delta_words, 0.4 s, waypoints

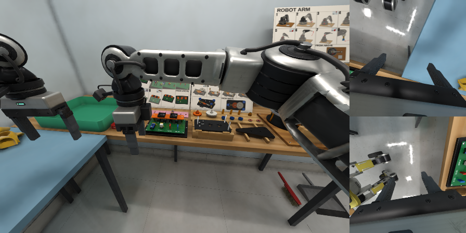R -106 231 263, 0 100 0, -1 0 100, 70. L -341 210 262, 0 100 0, -100 0 -1, 110. Base. Camera 377, 0 50 87, 100 0 0

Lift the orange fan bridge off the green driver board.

R down 1 away 2 tipaway 0 L down 1 away 2 tipaway 0 B574498479
